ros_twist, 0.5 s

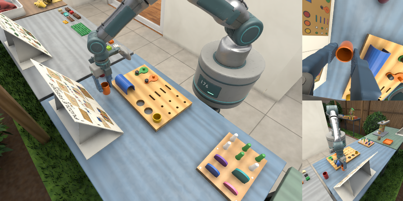R 608 -320 81, -1 1 -100, -100 0 1, 41. Base. Camera 853 294 729, -42 -47 -78, -76 65 1

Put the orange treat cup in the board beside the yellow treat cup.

twist: {linear: {x: -0.097, y: 0.246, z: 0.050}, angular: {x: 0.00, y: -0.01, z: -0.02}}
gripper: {position: 0.035}
cmd_vel: {linear: {x: 0.000, y: 0.000}, angular: {z: 0.000}}
